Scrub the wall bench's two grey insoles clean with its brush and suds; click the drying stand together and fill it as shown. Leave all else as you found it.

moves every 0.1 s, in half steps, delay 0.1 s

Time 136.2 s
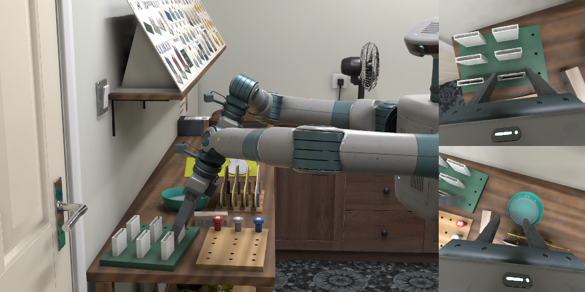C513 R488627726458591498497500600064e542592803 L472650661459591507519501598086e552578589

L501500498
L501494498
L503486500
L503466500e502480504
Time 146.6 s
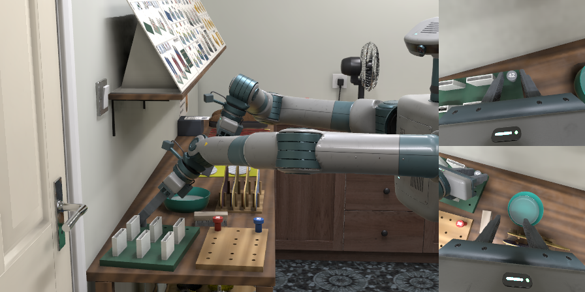C513 R488627726458591498497500600064e542592803 L445649687433574513520501598046e546585615

L514454498
L541448496500500497500
L572450493498498493500e509454469
L611464488497496488500e514448453
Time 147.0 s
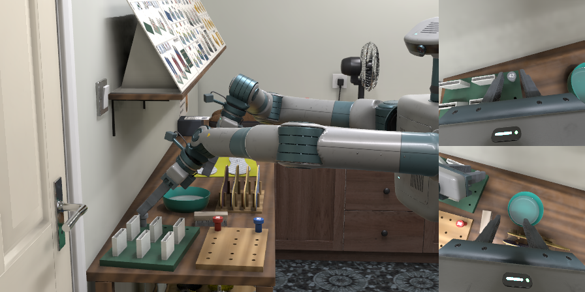C513 R488627726458591498497500600064e542592803 L448642687434574513520501598046e546581613

L642480484498496483500e517450442
L664492478498494480500e520456435
L675496474499494479500e521456440
L682498472497494478500e522458446
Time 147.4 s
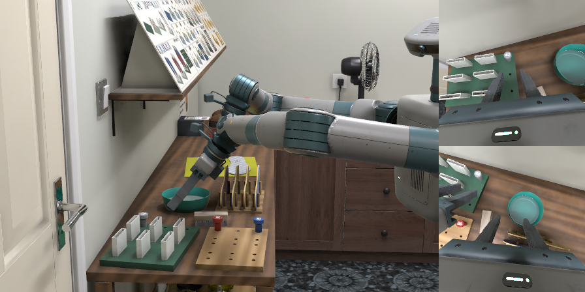C513 R488627726458591498497500600064e542592803 L471639684440579510517501598046e549572604

L682498472497494478500e523460452
L682498472497494478500e521466460
L679500472497494478500e519470466
L659502475496494479500e514476475
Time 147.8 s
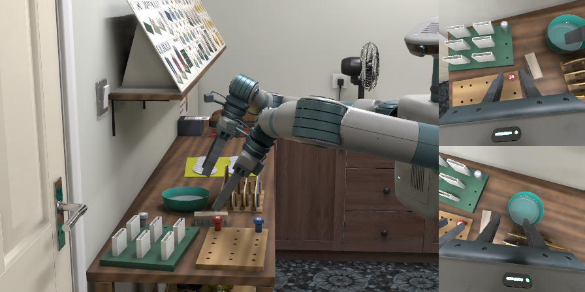C513 R488627726458591498497500600064e542592803 L501638680449586507514500599046e553564594

L633508479496496482500e509484485
L592510486498496486500e505494494
L556510490
L526508495
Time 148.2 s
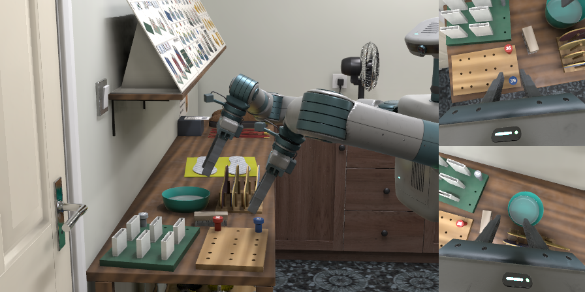C513 R488627726458591498497500600064e542592803 L522639677456590505511500599046e555561591

hold
hold
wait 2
L502504497
L504512498498500499500
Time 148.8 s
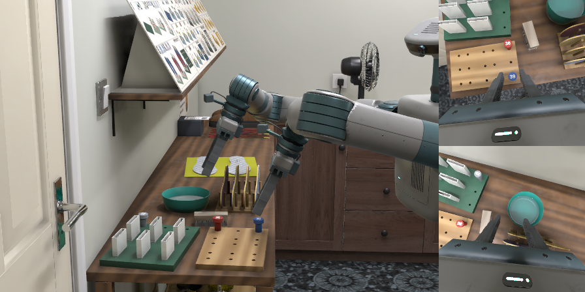C513 R488627726458591498497500600064e542592803 L524641677458591505511500599046e555561591

L504526498
L503536500
L503544500
L503544500
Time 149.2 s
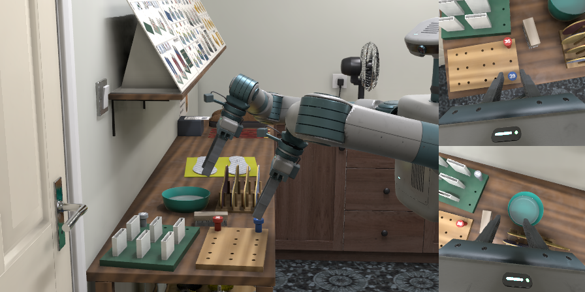C513 R488627726458591498497500600064e542592803 L524644677458591504511501599046e554563591

L504534498
L503520500
hold
hold
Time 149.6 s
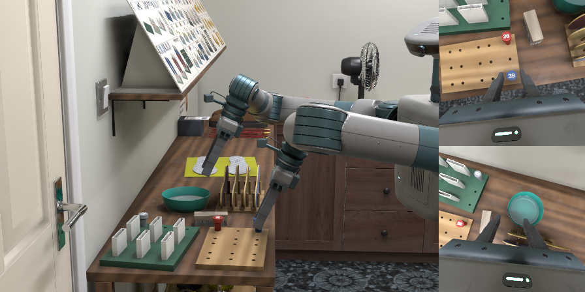C513 R488627726458591498497500600064e542592803 L524651677459591504511501599046e553568592

hold
hold
L502498497
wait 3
L501498498500500500460
L501498498500500500460
L501498498500500500460
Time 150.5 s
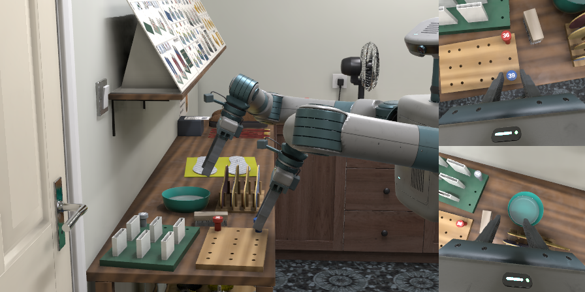C513 R488627726458591498497500600064e542592803 L524651677459591504511501599046e553568592

L503498500500500500490
L503498500500500500490
L503496500500500500490
L501492498
L501482498
L497472498
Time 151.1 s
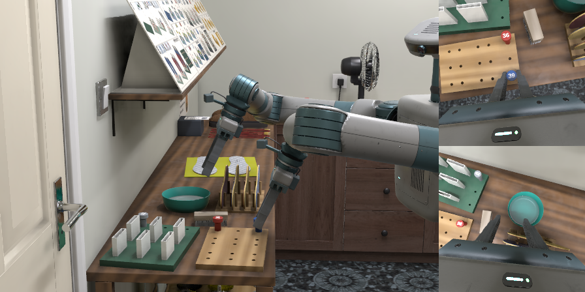C513 R488627726458591498497500600064e542592803 L524651677459591504511501599026e553568592

L482456501e508472496
L459444504
L425436508500502500500
L397436511502504501500
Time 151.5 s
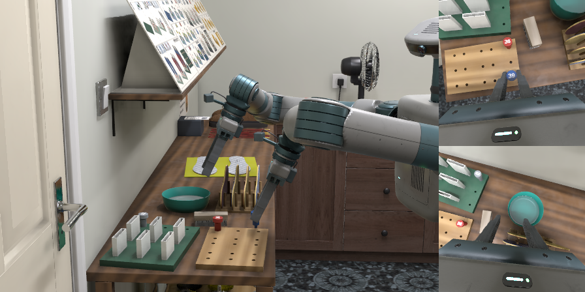C513 R488627726458591499497500600064e542592803 L521645677459591504511501599026e554564592

L373448513502506501500
L359460515500508503500e487510533
L351482516500508503500e480522548
L348498516e476536557
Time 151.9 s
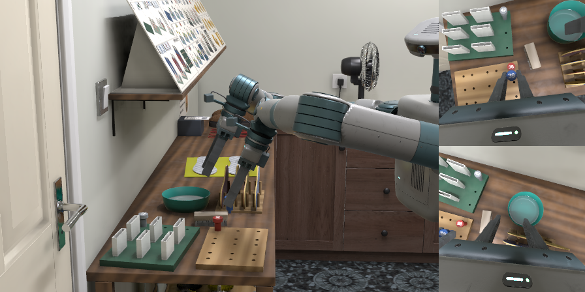C513 R488627726458591499497500600064e542592803 L502636679460591505514500599026e553563595

L348516516500506503500e471552569
L352528514500506503500e473558577
L372538512
L399542510500504503500
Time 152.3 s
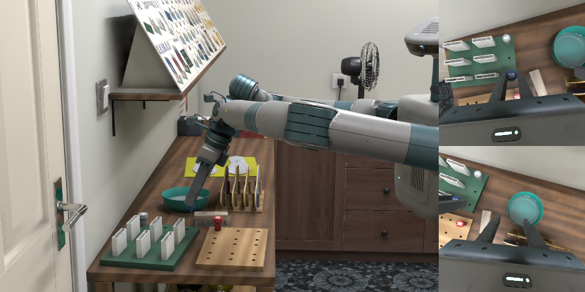C513 R488627726458591499497500600064e542592803 L476637682461592507518500598026e549569606

L435540505
L465534503
L486524499
L497516500500500503500
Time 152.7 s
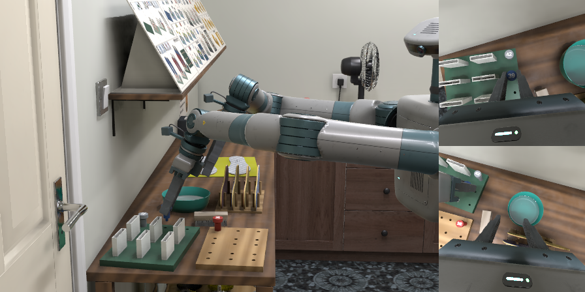C513 R488627726458591499497500600064e541592803 L461644683460591508519500598026e546577615

hold
hold
hold
hold
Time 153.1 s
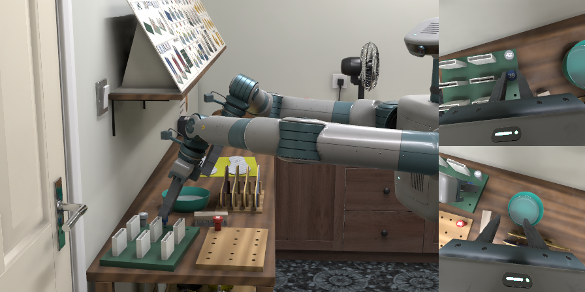C513 R488627726458591498497500600064e541592803 L461646684459591508520500598026e546579615

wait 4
L504500498
L504504498
L502508497499500502500
L502510497
L501514498
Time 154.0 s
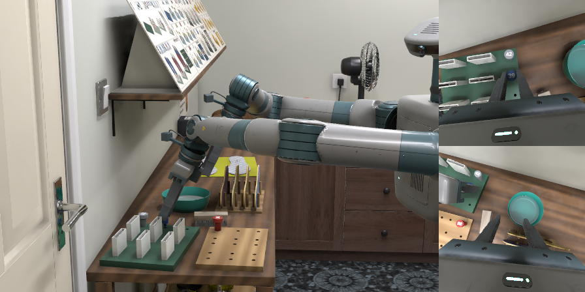C513 R488627726458591498497500600064e541592803 L461647683459591507520501598026e546579615

L503518500
L503522500
L501524498
L501522498
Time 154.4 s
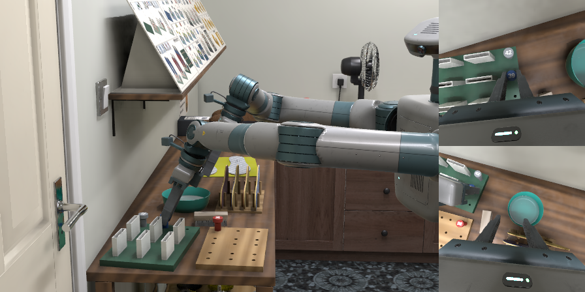C513 R488627726458591498497500600064e541592803 L461650683459591507519501598026e546581615

L501526498
L501520498
L501512498e501506506
L502502497e499498507
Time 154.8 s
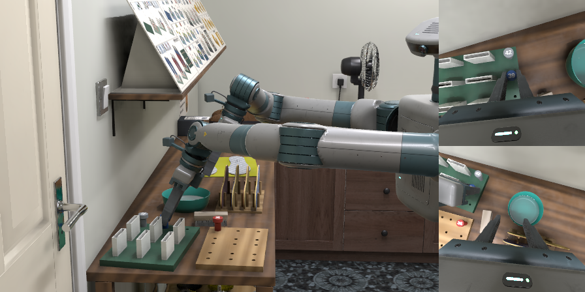C513 R488627726458591498497500600064e541592803 L461651683458590508519501598026e546582615

L504494498e501494506
L504492498
hold
hold
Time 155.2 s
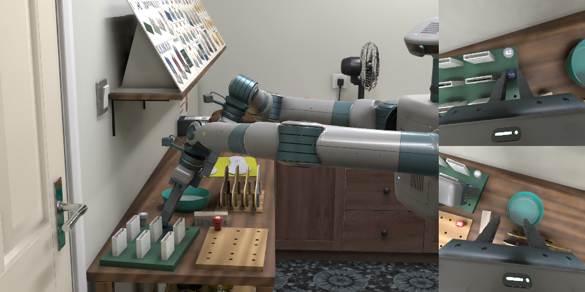C513 R488627726458591498497500600064e541592803 L461651683459591507519501598026e546581615

hold
hold
L504496498
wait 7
L504498498500500500520
hold
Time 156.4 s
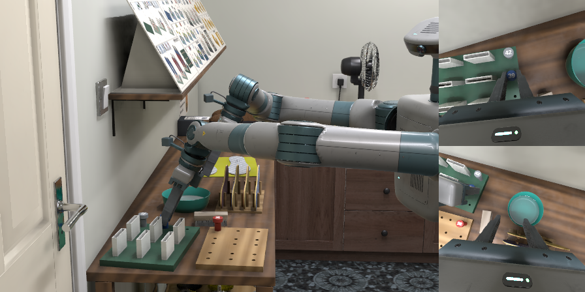C513 R488627726458591498497500600064e542592803 L461651683459591507520501598026e546580615

hold
L501498498
hold
L501494498
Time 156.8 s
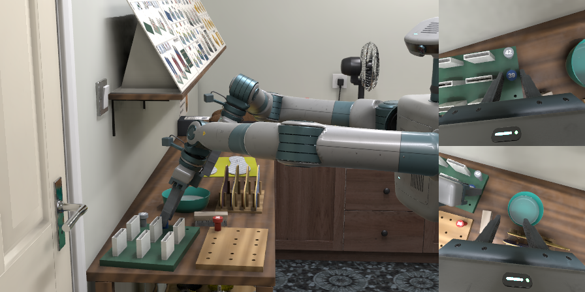C513 R488627726458591498497500600064e542592803 L461651683459591507520501598046e546581615

L503488500
L504478498
L506466499
L518454496
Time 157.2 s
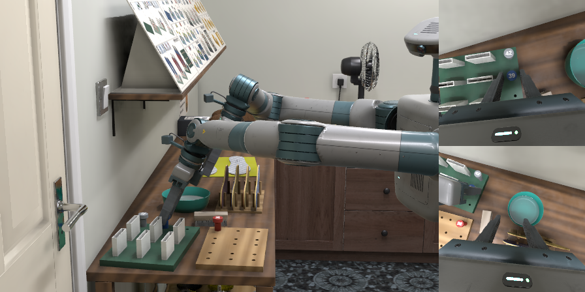C513 R488627726458591498497500600064e542592803 L461649683459591507520501598046e546580615

L536448495500498500500
L567452492500496500500
L597462489500494500500e516456444
L621476485500492500500e519456436
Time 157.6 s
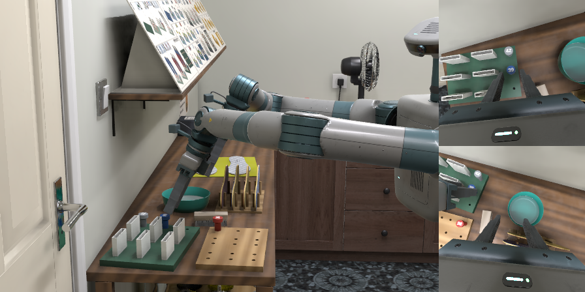C513 R488627726458591498497500600064e542592803 L468641683458591507518501598046e547575612

L634488481501490498500e522460433
L629498481501490498500e519472444
L609506484501492498500e514482460
L577508489501494498500
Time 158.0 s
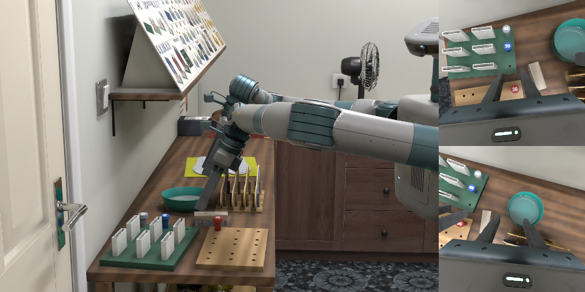C513 R488627726458591498497500600064e542592803 L489639680457590505513500599046e551567600

L545510494
L521506496
L510504497
hold
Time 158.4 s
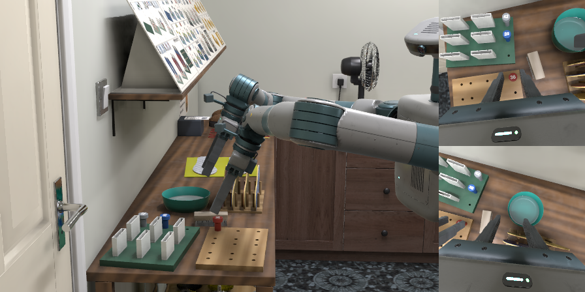C513 R488627726458591498497500600064e542592803 L496640679458590505511500599046e552566597

hold
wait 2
L503504500
L503510500
L504524501
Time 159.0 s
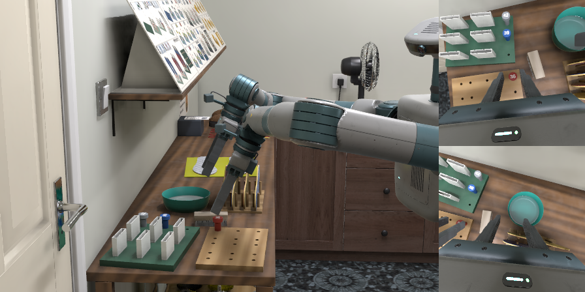C513 R488627726458591498497500600064e542592803 L496641679458591505511500599046e552566597

L504534501
L503542500
L503540500
L501530498
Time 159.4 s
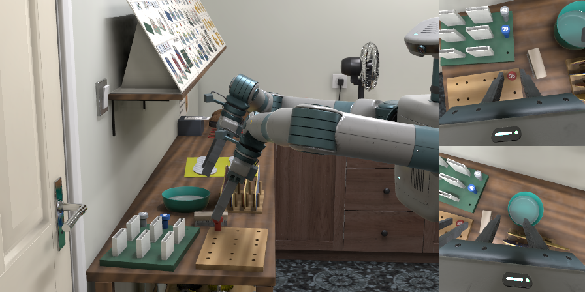C513 R488627726458591498497500600064e542592803 L497646680458591505511500599046e551569597

L503518500
L501506498
hold
hold
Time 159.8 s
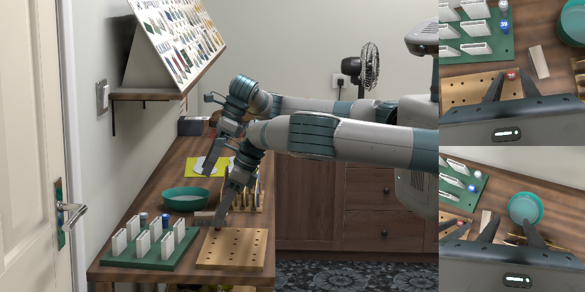C513 R488627726458591498497500600064e542592803 L497650680458591505511500599046e550572597

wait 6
L503498500500500500460
L503498500500500500460
L503498500500500500460
hold
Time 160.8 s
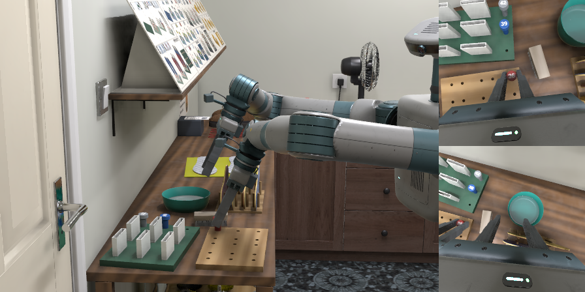C513 R488627726458591498497500600064e542592803 L497651680458591505511500599027e550572597

hold
L501496498
L501490498
L501480498
L493470499e503482502
L476462502500504500500
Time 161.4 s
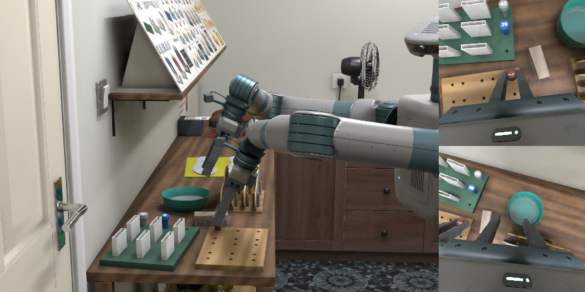C513 R488627726458591498497500600064e542592803 L497650680458591505511500599026e550572597

L452460503499506502500
L426466503499510502500
L414476504499510502500
L415492502502510501500
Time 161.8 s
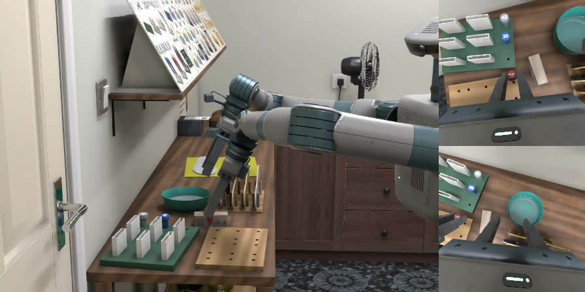C513 R488627726458591499497500600064e542592803 L490644680459591505514501599026e551569599

L433504501502508501500
L457512497
L480514497
L494514498e497508508
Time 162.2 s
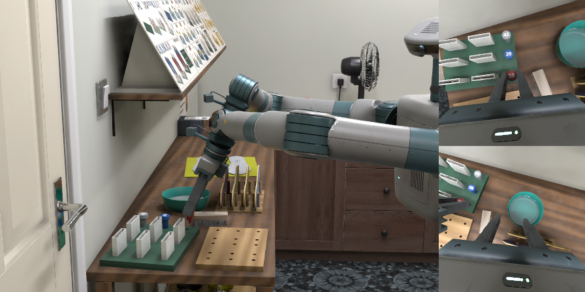C513 R488627726458591499497500600064e542592803 L477644681459591508519500598026e549573603

hold
hold
hold
hold
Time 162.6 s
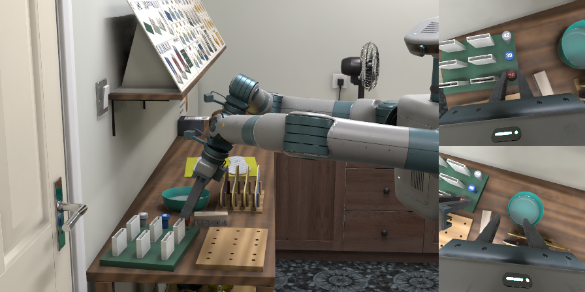C513 R488627726458591498497500600064e542592803 L476646681459591508519500598026e549573603

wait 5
L502500497
L502504497
L502506497500502500500
L502508497
L501510498
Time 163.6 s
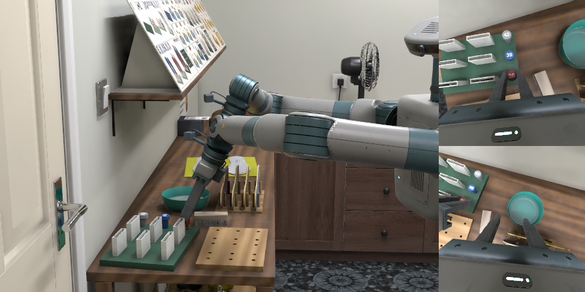C513 R488627726458591498497500600064e542592803 L476646680459591508519500598026e549574603

L503512500
L503516500
L503520500
L501522498
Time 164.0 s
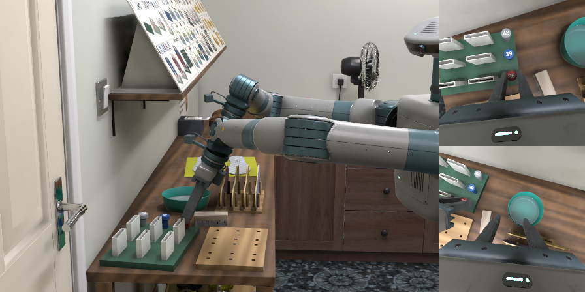C513 R488627726458591498497500600064e542592803 L476649680459591508520500598026e548575603

L501522498
L501524498
L501526498
L501520498
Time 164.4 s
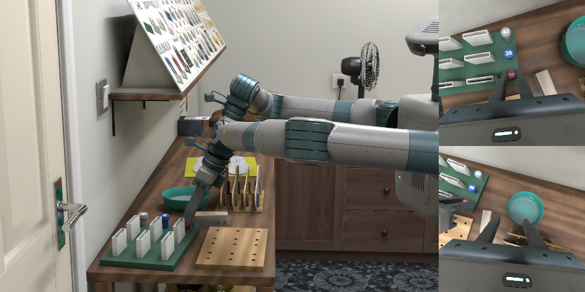C513 R488627726458591498497500600064e542592803 L476650680458590508520500598026e548577603

L501510498
L501502498
L502494497
L502492497
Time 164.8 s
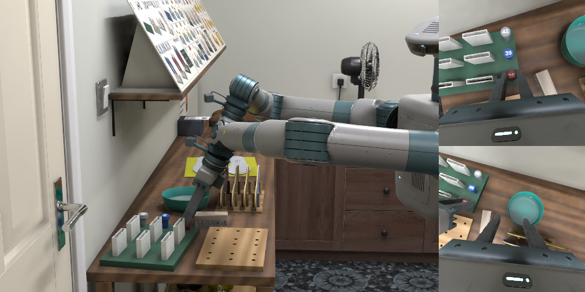C513 R488627726458591498497500600064e542592803 L476650680458590508520500598026e548577603

hold
hold
hold
hold
L504496498
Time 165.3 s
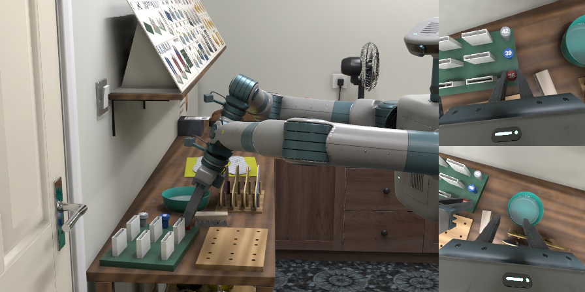C513 R488627726458591498497500600064e542592803 L476650680459591508520500598026e548577603

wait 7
R502498501502500501516 L504498498500500500520
R500502513500504500500
R498508532501510498500 L503496500
R497516566500522497500 L501492498
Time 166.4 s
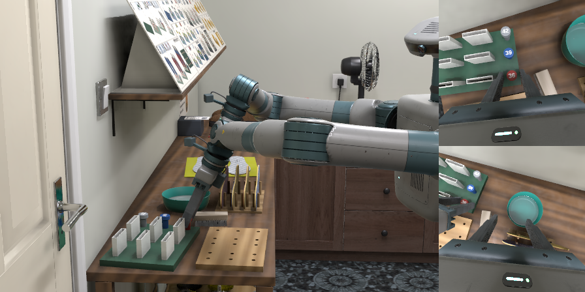C513 R488627727458591499498500600080e542592804 L476650680459591508520500598046e548577603

R495522598501532496500 L500486500
R495528630501544493500 L501474498
R493530649501550493500 L502462497
R494532660502554494500e559508564 L504448488
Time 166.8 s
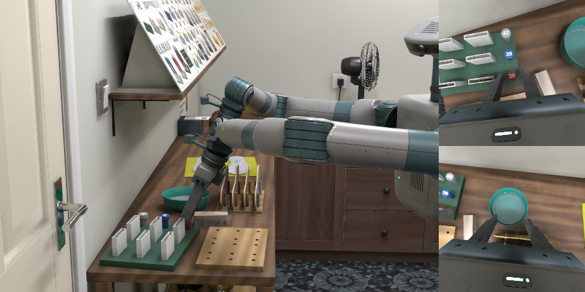C513 R486632744462592507517500598080e547594811 L476647680459591508520500598046e548576603

R495532663502554497500 L507440475
R495534663504554498500 L511438450499500502500
R495534663506554499500 L515444423
R495536663507556501500 L519452391e534472410
